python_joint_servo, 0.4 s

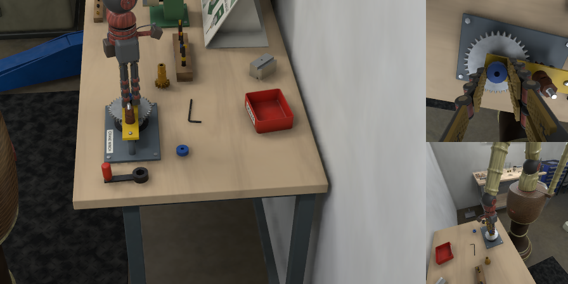R joints -7 18 41 98 0 22 -168, 512 57 102, 0 0 -100, -10 -100 0, 31. Torso joints 409. Camera 69 -1293 1181, 34 67 -66, 90 -44 1
arm.servo_j([-0.116, 0.322, 0.721, 1.709, -0.003, 0.389, -2.926])
arm.gripper.move(0.031)
torso.move(0.409)

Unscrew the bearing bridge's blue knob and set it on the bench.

arm.servo_j([-0.118, 0.326, 0.719, 1.705, -0.013, 0.394, -2.926])
arm.gripper.move(0.042)
